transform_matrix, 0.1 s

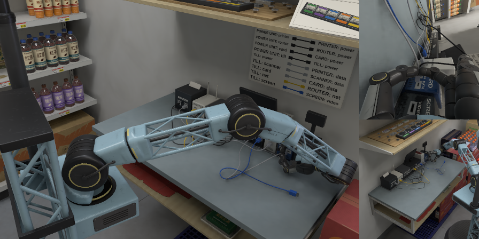R 855 -105 65, -1 96 -30, 26 29 92, 0, tips 0 -14 157, 30 103 173, 0 8 160, -30 95 176. Base. Camera -126 -818 851, 47 73 -49, 85 -53 2
matrix: -0.965 0.262 -0.015 0.855 0.064 0.290 0.955 -0.105 0.255 0.921 -0.296 0.065; gripper: 0.000; thumb: 0.000 -0.014 0.157; index: 0.030 0.103 0.173; middle: 0.000 0.008 0.160; ring: -0.030 0.095 0.176
base: 0.000 0.000 0.000

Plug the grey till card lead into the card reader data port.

matrix: -0.971 0.239 -0.027 0.859 0.047 0.299 0.953 -0.105 0.236 0.924 -0.301 0.063; thumb: 0.000 -0.004 0.152; index: 0.030 0.108 0.171; middle: 0.000 -0.009 0.149
